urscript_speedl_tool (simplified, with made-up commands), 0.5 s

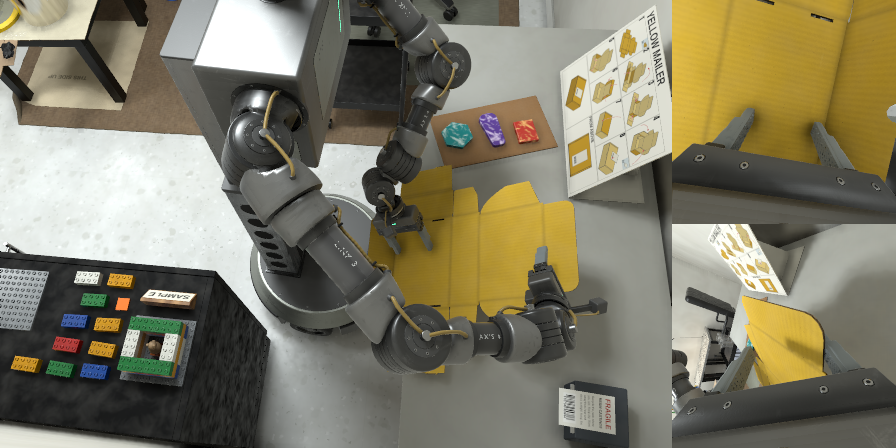R 376 1090 367, 30 57 77, 45 62 -64, 86. L 105 1278 500, 41 80 -43, -86 50 11, 80. Base. Camera 2101, -7 91 41, 100 7 0

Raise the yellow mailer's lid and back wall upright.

right: speedl(in_tool([-0.063, -0.049, -0.044, 0.06, -0.06, -0.75]), a=5)
right: rq_move(96)
left: speedl(in_tool([-0.005, -0.007, 0.012, -0.61, -0.01, -0.25]), a=5)
left: rq_move(69)
set_base([0.000, 0.000, 0.000])
